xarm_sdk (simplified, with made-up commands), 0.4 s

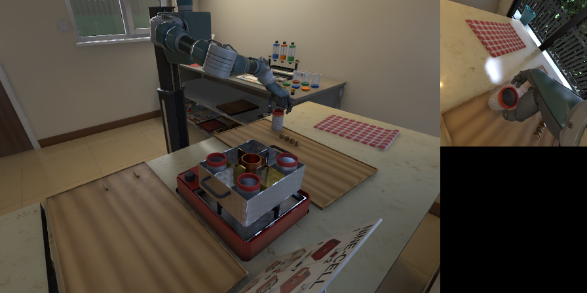R 497 105 866, 0 0 -100, 98 18 0, 66, tips 15 6 124, 24 88 125, 6 87 125, -10 40 66, -22 39 60. Base. Camera 831 -929 1277, -47 72 -50, 84 54 -2
arm.set_servo_cartesian([497.1, 104.6, 866.3, 179.8, -0.1, 100.4])
arm.set_gripper_position(588)
arm.move_thumb(14.6, 6.1, 124.3)
arm.move_index(23.9, 87.7, 125.2)
arm.move_middle(5.9, 87.2, 125.4)
arm.move_ring(-9.8, 40.3, 66.1)
arm.move_little(-21.6, 39.1, 59.7)
base.move(0.0, 0.0, 0.0)

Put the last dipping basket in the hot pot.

arm.set_servo_cartesian([496.8, 104.0, 858.0, 179.8, 0.0, 100.3])
arm.set_gripper_position(535)
arm.move_thumb(14.6, 10.1, 124.3)
arm.move_index(23.9, 83.2, 125.2)
arm.move_middle(5.9, 83.3, 125.4)
arm.move_ring(-9.8, 40.3, 65.9)
arm.move_little(-21.4, 39.1, 59.7)
